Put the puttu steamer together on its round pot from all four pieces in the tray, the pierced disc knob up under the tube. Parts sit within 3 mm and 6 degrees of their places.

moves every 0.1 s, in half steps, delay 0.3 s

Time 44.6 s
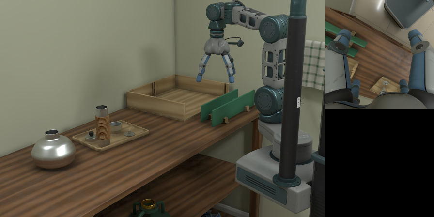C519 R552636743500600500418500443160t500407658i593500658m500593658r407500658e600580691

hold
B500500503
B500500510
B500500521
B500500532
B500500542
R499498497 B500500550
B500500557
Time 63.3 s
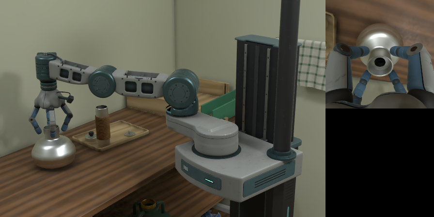C519 R389668682495600502405496469071t500455657i545500657m500545658r455500657e447615652

R528434526
R541436542
R531460533e534460526
Re531484516
R499500497501498498500e528498511
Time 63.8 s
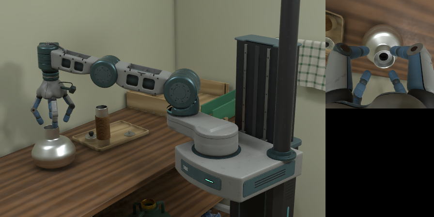C519 R393658685495600502405496469072t500455657i545500657m500545658r455500657e449606653

Re526498510
R501498503e525500512
Re527502515
Re528502517
Re524500516
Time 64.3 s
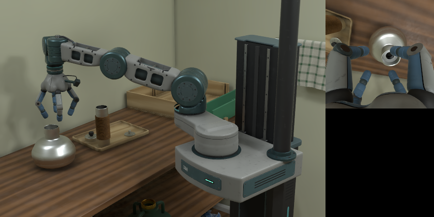C519 R395655688496600502405497468072t500455657i545500657m500545658r455500657e457601658

Re520504515
Re520504517
Re518500516
Re516492516
Re513480512
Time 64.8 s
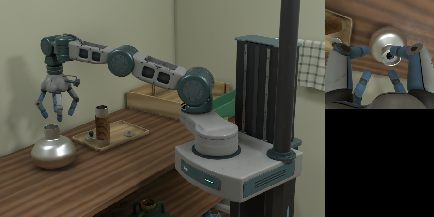C519 R395655688496600503405497468072t500455657i545500657m500545658r455500657e463599661

Re508462507
Re504456501
Re499450496
Re497450491
R506496506t500506501i493500500m500492500r507500500e499454491
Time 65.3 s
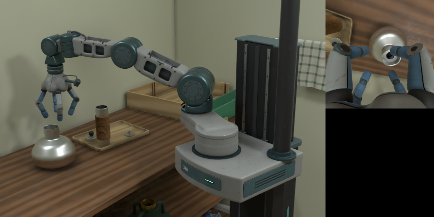C519 R395655688496600502405497468072t500455657i545500657m500545658r455500657e466593664

R531484533t500511501i488500500m500488500r512500500
R560472561t500512500i488500500m500488500r512500500
R574470578498500499500t500513500i488500500m500487500r512500500
R574476576499500497500t500513500i488500500m500487500r512500500
R572484576t500512500i488500500m500487500r512500500
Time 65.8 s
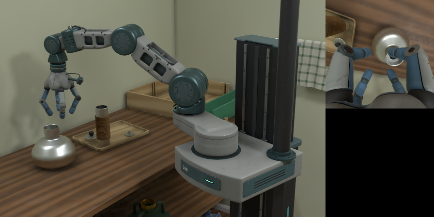C519 R399653692496600502405497468055t500463658i537500657m500537658r463500657e467581663

R574488576t500502499i497500499m500497499r503500499
R576494577499500497500t500506497i491500496m500491496r509500496
R577502575t500503499i497500499m500497499r503500499e544502539
R576510572t500507498i492500497m500491497r509500497e544506539
R577518573t500508497i488500495m500487494r512500495
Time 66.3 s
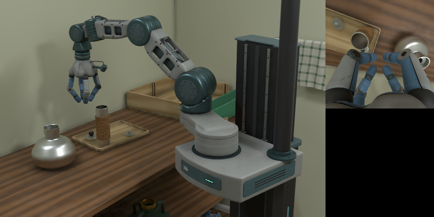C519 R420648713497600502405497468026t500477657i523500657m500522657r477500657e481576672

R574530570499498497500t500509496i486500494m500485493r514500494
R571540567t500496502i505500503m500504503r496500503
R568552564t500499501i501500501m500500501r500500501
R564562556t500495503i506500503m500505503r495500503
R556576547501500498500t500502500i496500499m500497499r503500499
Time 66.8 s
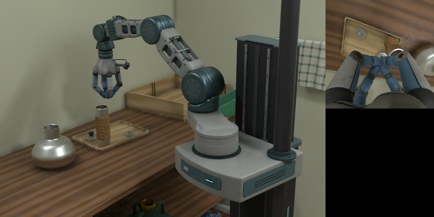C519 R440653732498600500406499467004t500488653i512500652m500510653r489500653e492577682

R546584540t500498501i502500501m500502501r499500501e515536532
R533592529501500498500t500497501i504500502m500506502r496500502e508542528
R524590518i505500503e503542524
R512572508t500498501r496500502
R505548504m500502501
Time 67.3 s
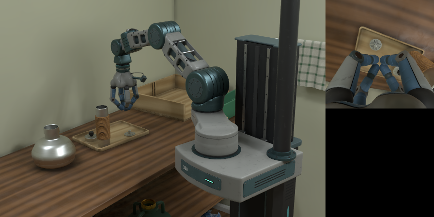C519 R455672746500600500406500467010t500484656i515500655m500513655r486500655e499584691

R502524501
hold
R500500500
hold
R500504500
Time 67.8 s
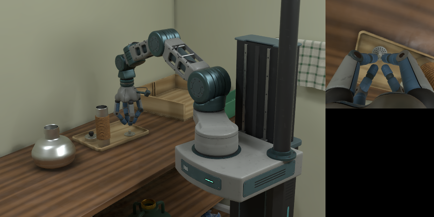C519 R458687747500600500406500467019t500481657i519500657m500519657r482500657e498591696

R500526500
R500546500
R500552500
R500542500
R500522500
hold
